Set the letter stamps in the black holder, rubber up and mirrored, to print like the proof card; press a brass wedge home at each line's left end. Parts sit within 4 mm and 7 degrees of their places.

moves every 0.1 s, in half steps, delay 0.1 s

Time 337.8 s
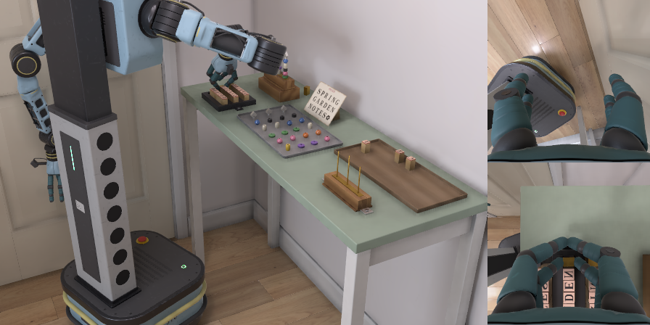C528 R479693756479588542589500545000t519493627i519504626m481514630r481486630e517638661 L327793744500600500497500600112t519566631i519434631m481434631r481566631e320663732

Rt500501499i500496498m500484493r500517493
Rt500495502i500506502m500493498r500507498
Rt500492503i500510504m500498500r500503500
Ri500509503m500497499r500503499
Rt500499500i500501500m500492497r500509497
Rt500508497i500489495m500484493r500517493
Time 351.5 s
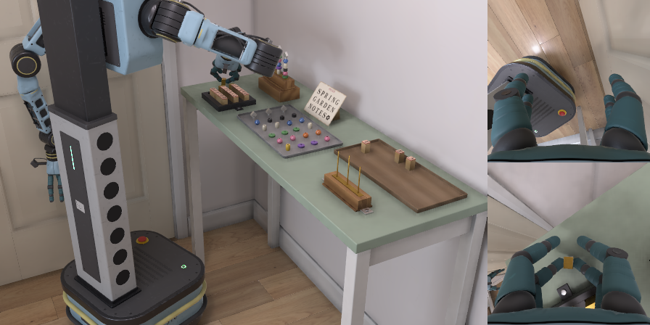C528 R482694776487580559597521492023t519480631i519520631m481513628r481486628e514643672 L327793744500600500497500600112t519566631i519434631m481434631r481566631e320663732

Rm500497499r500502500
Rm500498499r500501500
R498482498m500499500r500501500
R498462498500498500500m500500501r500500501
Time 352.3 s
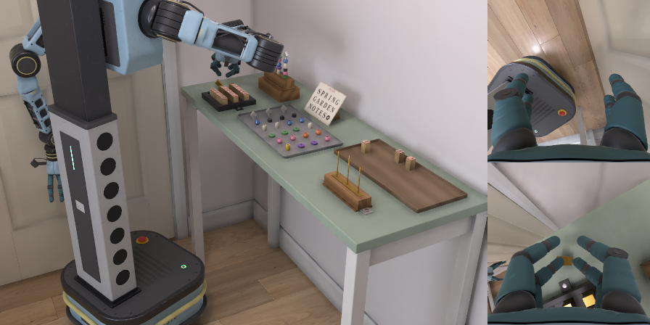C528 R482688776481581556598519505024t519480631i519520631m481515629r481484630e515640672 L327793744500600500497500600112t519566631i519434631m481434631r481566631e320663732

R491498502497412487500r500496501
R492498500499408485500m500503501
R490498500501406486500e491488551
R490498498503406486500e488488555
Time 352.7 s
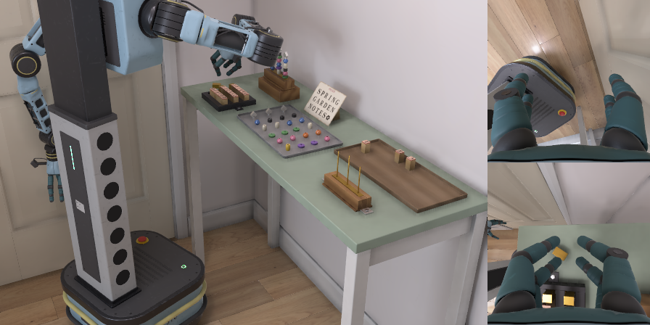C528 R480688776463584539584512552024t519480631i519520631m481519631r481480631e515638678 L327793744500600500497500600112t519566631i519434631m481434631r481566631e320663732

R491498496505408487500e486488556
R491498494507408487500
R493498492509414488500
R495500493508424490500
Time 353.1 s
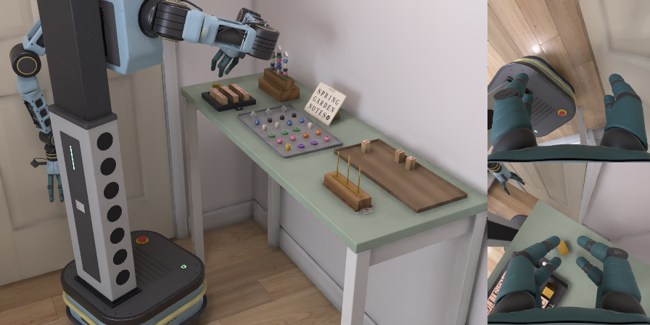C528 R478687775454587519545505589024t519480631i519520631m481520631r481480631e513636688 L327793744500600500497500600112t519566631i519434631m481434631r481566631e321663732

R497504493506442493500
R499506494503458495500
R499506496503476497500
hold
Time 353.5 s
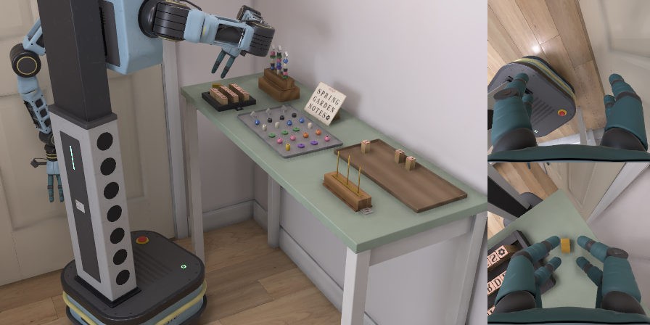C528 R478688774453588506513501599024t519480631i519520631m481520631r481480631e510635694 L327793744500600500497500600112t519566631i519434631m481434631r481566631e320663732

hold
hold
R488496497499500487500t500498500i500502500m500502500r500498500
R474494496497500475500
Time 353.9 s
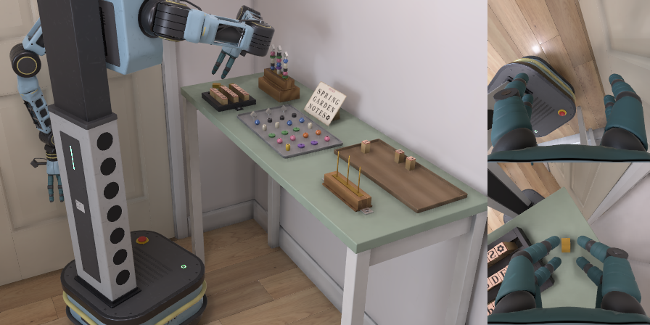C528 R478689774453588505510500599024t519480631i519520631m481520631r481480631e510635695 L327793744500600500497500600112t519566631i519434631m481434631r481566631e320663732

R456498497495500456500
R445504498496500444500
R449514499495500448500
R462522498497500458500e476480544
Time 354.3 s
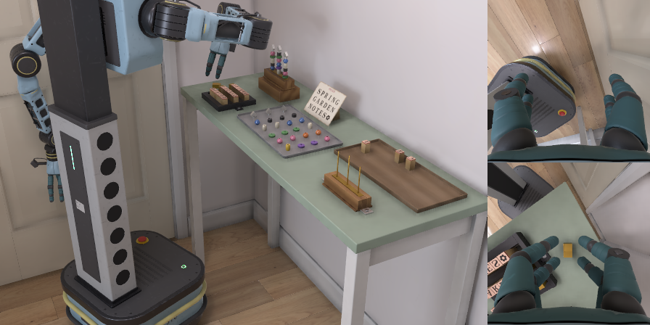C528 R471689774478597502510500600027t519478631i519522631m481522631r481478631e509632699 L327793744500600500497500600112t519566631i519434631m481434631r481566631e320663732

R480520498
hold
hold
hold
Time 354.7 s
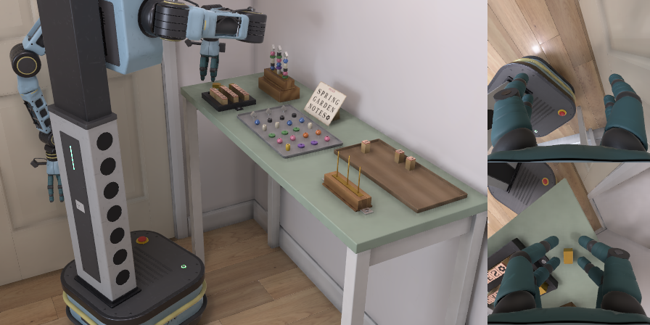C528 R468692774491600501510500600028t519478631i519522631m481522631r481478631e506630704 L327793744500600500497500600112t519566631i519434631m481434631r481566631e321663732

hold
R501504496500498498500
R501510494
R501520494
R501526496
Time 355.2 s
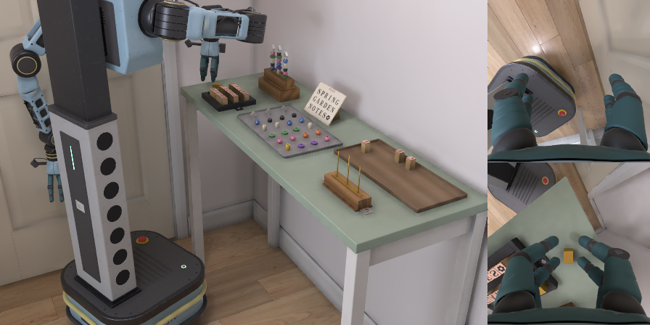C528 R468693774492600501509500600028t519478631i519522631m481522631r481478631e506630704 L327793744500600500497500600112t519566631i519434631m481434631r481566631e321663732

R501526496
R500524498
R500518498
R500512498
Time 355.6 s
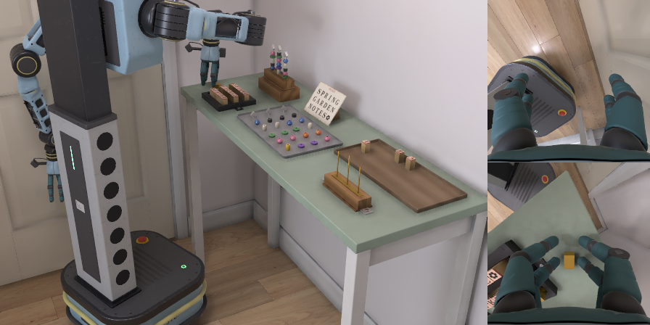C528 R468697773492600501509500600028t519478631i519522631m481522631r481478631e505632704 L327793744500600500497500600112t519566631i519434631m481434631r481566631e321663732

R498506498
hold
hold
Rt500506500i500494500m500495500r500505500
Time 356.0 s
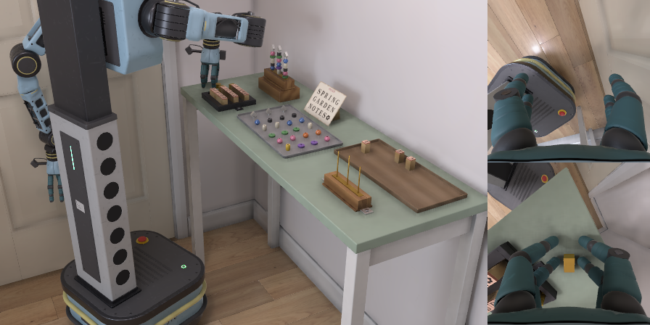C528 R468699773492600501509500600028t519478631i519522631m481522631r481478631e505633704 L327793744500600500497500600112t519566631i519434631m481434631r481566631e321663732

hold
Rt500506500m500495500
Ri500496500m500496500r500505500
Rt500505498i500492497m500492497r500507498
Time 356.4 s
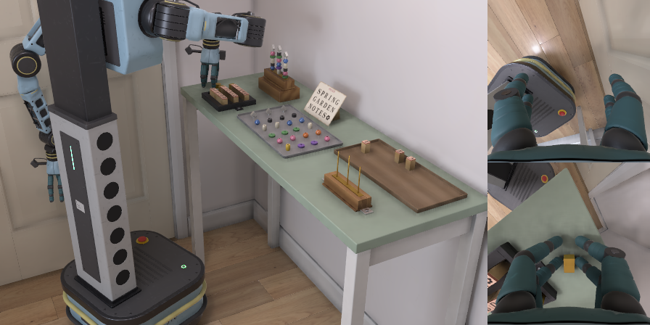C528 R468699773492600501509500600016t519484631i519516631m481517631r481483631e505633704 L327793744500600500497500600112t519566631i519434631m481434631r481566631e321663732

Rt500510496i500484494m500484494r500515495
Rt500500501i500500501m500498500r500502500
Rt500497502i500504502
Rt500495502
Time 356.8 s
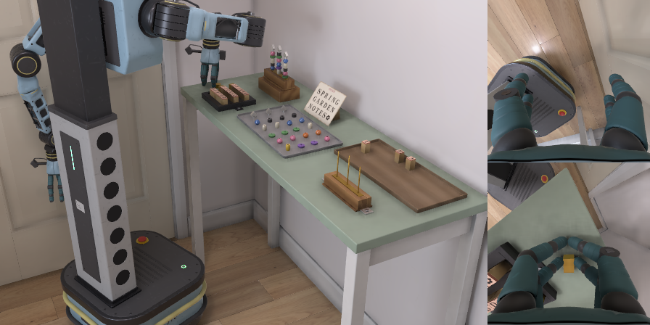C528 R468699773492600501509500600003t519489630i519508629m481515631r481484631e505633704 L327793744500600500497500600112t519566631i519434631m481434631r481566631e321663732

Ri500504501m500498500
R500498498r500503500
R500492498m500497499
R500482498
R500464498m500496499r500504499
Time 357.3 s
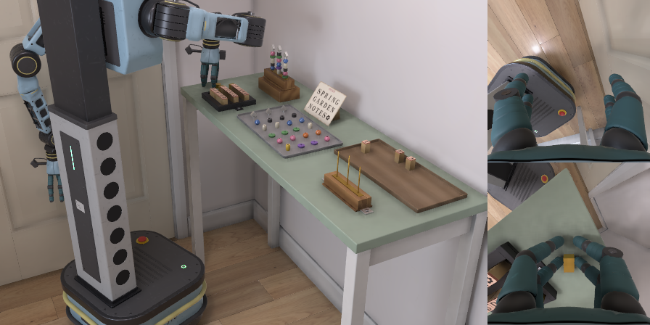C528 R468699773492600501509500600012t519486631i519514631m481516632r481484632e505633704 L327793744500600500497500600112t519566631i519434631m481434631r481566631e321663732

R500448498
R501436496
R501434496r500504498
R500452498m500496498r500505498
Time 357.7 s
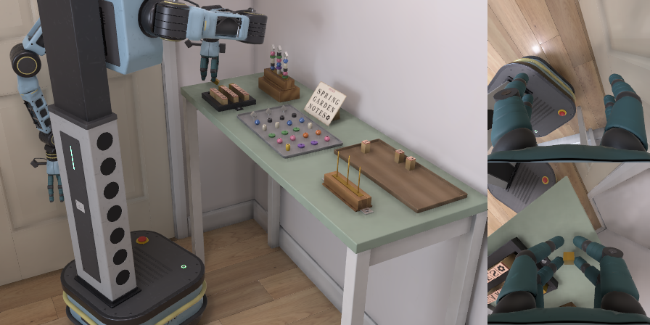C528 R468691773492600501509500600012t519486631i519514631m481516632r481484632e506630704 L327793744500600500497500600112t519566631i519434631m481434631r481566631e321663732

Rm500495498
hold
Rr500505498
hold
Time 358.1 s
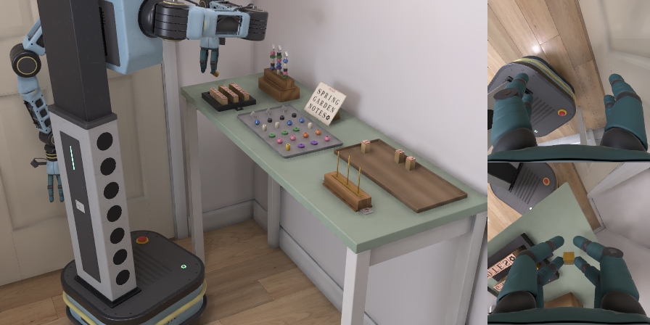C528 R468686773492600501509500600012t519486631i519514631m481515631r481485632e506627704 L327793744500600500497500600112t519566631i519434631m481434631r481566631e321663732

R499498496500500502500
R499500496501500513500m500494498
R498502498503500525500
R498504498504500538500r500506498e514520472
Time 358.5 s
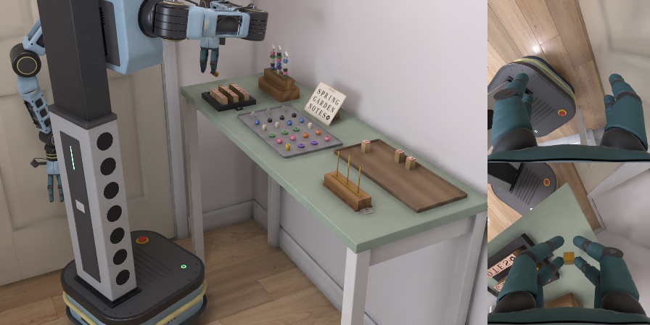C528 R468685773490599501509500600012t519486631i519514631m481515631r481485631e507628704 L327793744500600500497500600112t519566631i519434631m481434631r481566631e321663732

R498506498505500544500
R497506495506500550500
R497508495505500554500m500493498
R497508495506500557500
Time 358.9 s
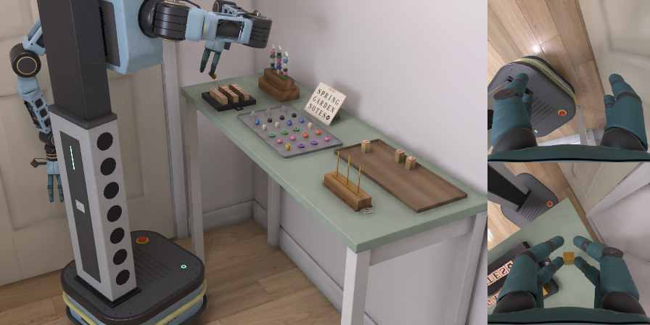C528 R467686773466594503509500600012t519486631i519514631m481515631r481485631e509632699 L327793744500600500497500600112t519566631i519434631m481434631r481566631e320663732

R497510497506500557500r500506497
R498512498506500557500m500493497r500507497
R498512498505500552500
R498512498504502546500
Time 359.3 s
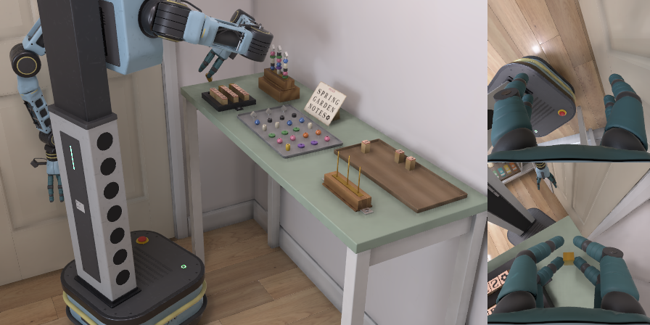C528 R466688773437578505509500600012t519486631i519514631m481515631r481485631e508640694 L327793744500600500497500600112t519566631i519434631m481434631r481566631e320663732

R497510497504502538500
R499506496503500525500
hold
Rm500493498r500508498
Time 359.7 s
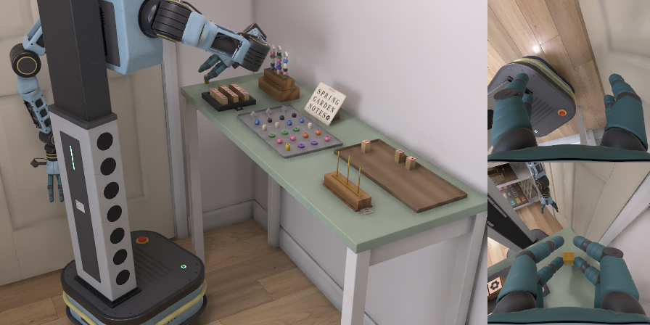C528 R465689773420560507509500600012t519486631i519514631m481515631r481485631e506646693 L327793744500600500497500600112t519566631i519434631m481434631r481566631e320663732

hold
Rm500492498
hold
R500500498500500502500r500508497
R502504498502500511500m500492497
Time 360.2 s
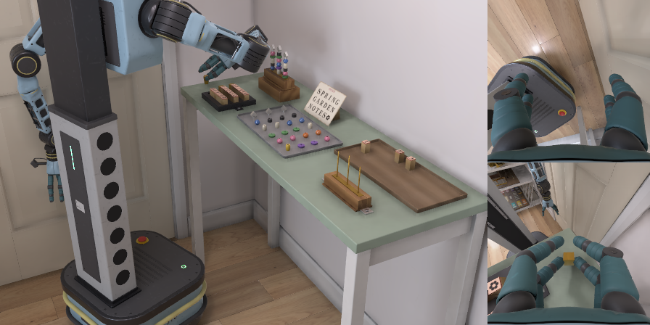C528 R465689773419559507509500600012t519486631i519514631m481515631r481485631e505647693 L327793744500600500497500600112t519566631i519434631m481434631r481566631e320663732

R507508497502500521500
R509512496503500525500
R511512496503500525500
R507512497502500517500m500491497r500509497
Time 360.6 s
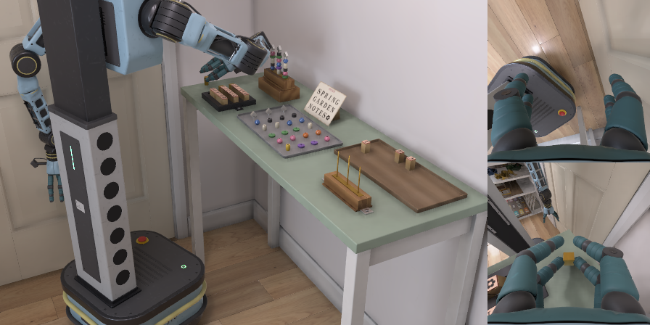C528 R467691773413549508509500600012t519486631i519514631m481515631r481485631e503649694 L327793744500600500497500600112t519566631i519434631m481434631r481566631e320663732

R505512497
hold
R500506498
hold
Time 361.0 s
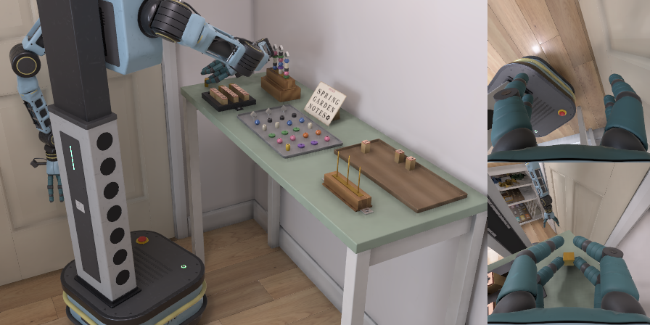C528 R467692773411544508509500600012t519486631i519514631m481515631r481485631e501650695 L327793744500600500496500600112t519566631i519434631m481434631r481566631e320663732

hold
Rm500491496r500509496
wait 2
Rt500497500i500503500m500494497r500507497
Rr500506497
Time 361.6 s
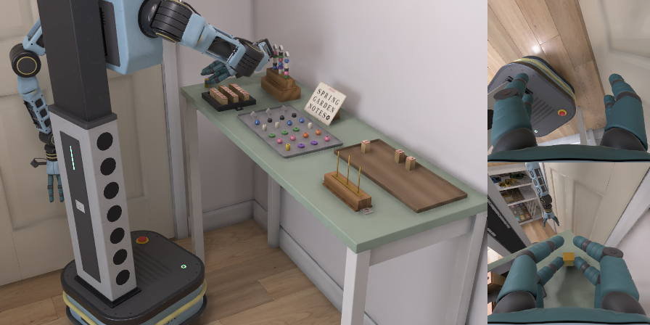C528 R467693773411544508509500600012t519486631i519514631m481515631r481485631e501651695 L327793744500600500497500600112t519566631i519434631m481434631r481566631e320663732

hold
R500498498m500494497
Rt500496500i500505500m500499498r500500498
Rm500501498r500499498
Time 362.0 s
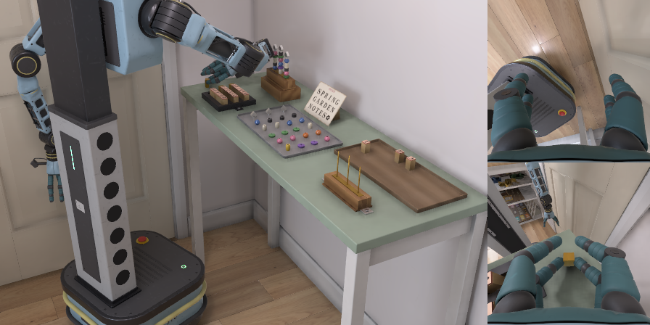C528 R467693773411544508509500600018t519483631i519517631m481515630r481485630e501651695 L327793744500600500497500600112t519566631i519434631m481434631r481566631e320663732

Rm500501499r500499499
Rm500502500r500498500
Rm500502501
Rm500504502r500497502
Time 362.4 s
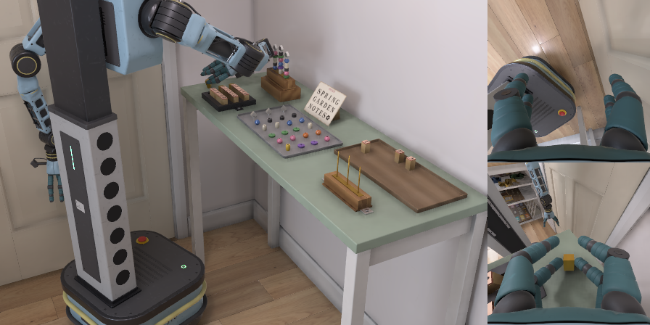C528 R467693773411544508509500600026t519479631i519521631m481517629r481483629e501651695 L327793744500600500497500600112t519566631i519434631m481434631r481566631e320663732

Rr500497502
Rm500503501r500497501
R502494498
R505484497r500499500
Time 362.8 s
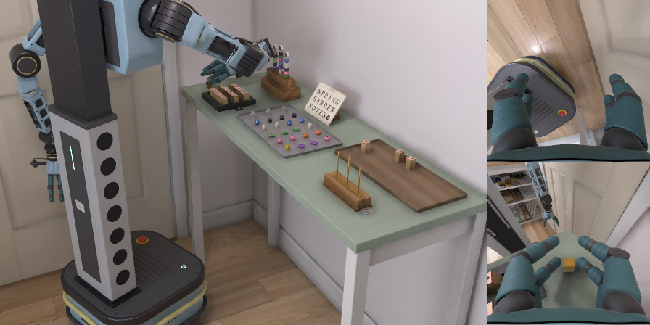C528 R467693773411544508509500600026t519479631i519521631m481520631r481480631e501651695 L327793744500600500497500600112t519566631i519434631m481434631r481566631e320663732

R511472496
R513462497
R513462497
hold
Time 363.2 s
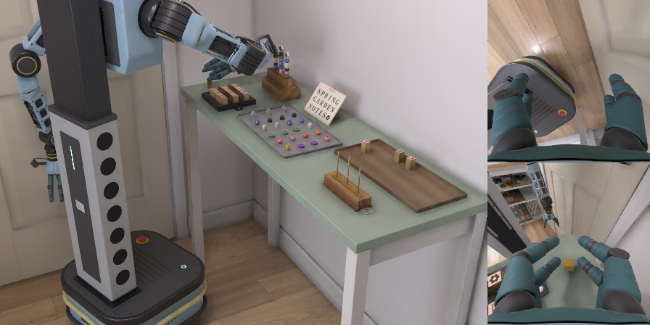C528 R469688773411544508509500600026t519479631i519521631m481521631r481479631e503649695 L327793744500600500497500600112t519566631i519434631m481434631r481566631e320663732

hold
hold
hold
R490498500498500498500t500501500i500499500m500499500
R480498500500500492500r500501500e507492495
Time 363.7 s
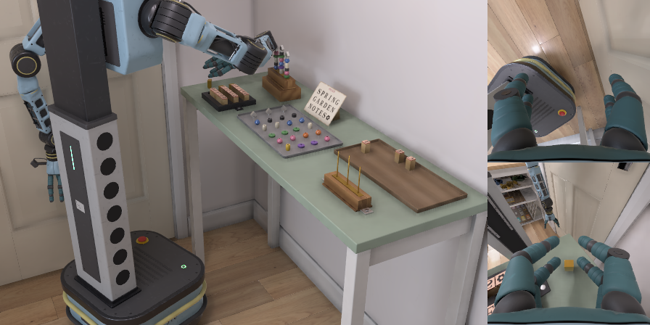C528 R469686772411544508509500600026t519479631i519521631m481521631r481479631e504648694 L327793744500600500497500600112t519566631i519434631m481434631r481566631e320663732

R473496502498500481500
R471496500498500471500
R475496501496500460500
R480498500497500456500
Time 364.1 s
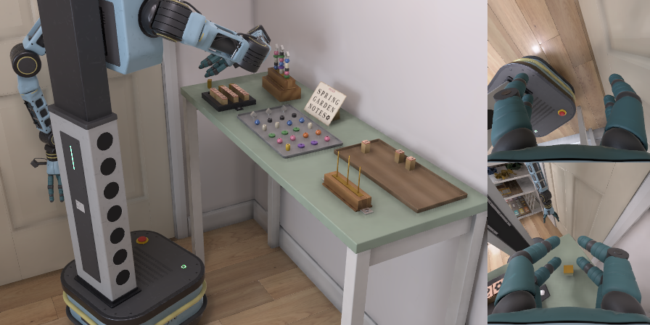C528 R465686773417555507509500600024t519480631i519521631m481520631r481480631e505647693 L327793744500600500497500600112t519566631i519434631m481434631r481566631e321663732

R484498501496500454500
R488500499496500452500
R490502498496500454500
R492502498497500456500
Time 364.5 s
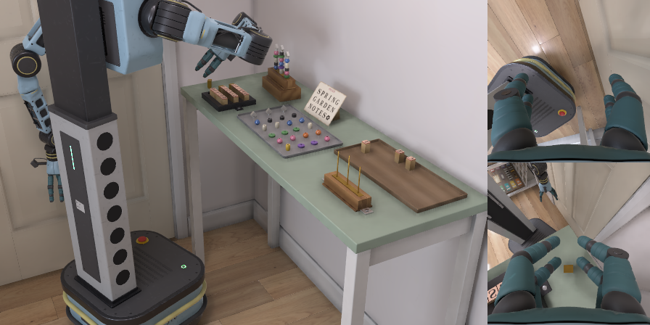C528 R463687773435576506509500600024t519480631i519520631m481520631r481480631e508641694 L327793744500600500497500600112t519566631i519434631m481434631r481566631e321663732

R492504498497500465500
R494502499500500473500
R496502499499500484500
hold
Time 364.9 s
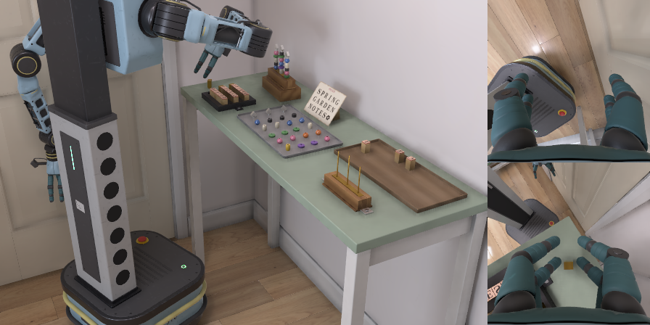C528 R462688773452587505509500600024t519480631i519520631m481520631r481480631e508637697 L327793744500600500497500600112t519566631i519434631m481434631r481566631e321663732

hold
hold
R505502495
R511504494500498502500
R516506493
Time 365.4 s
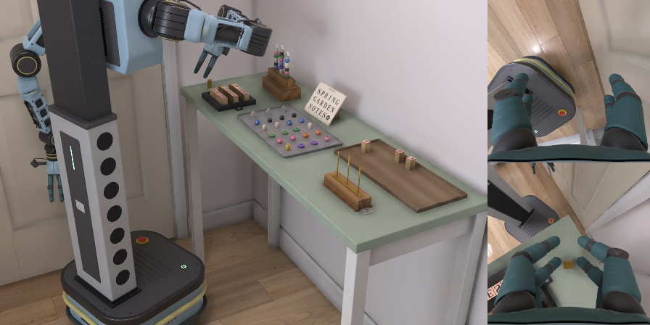C528 R462688773453588505509500600024t519480631i519520631m481520631r481480631e508636697 L327793744500600500497500600112t519566631i519434631m481434631r481566631e321663732

R517510496
R511520496
R505528497
R501528496
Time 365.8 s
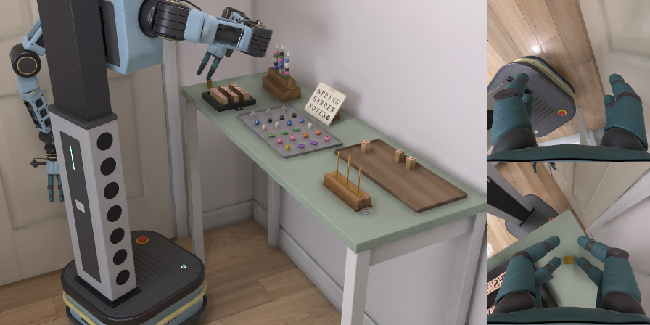C528 R465690773453588504508500600024t519480631i519520631m481520631r481480631e508637696 L327793744500600500497500600112t519566631i519434631m481434631r481566631e321663732

R500522498
hold
hold
hold
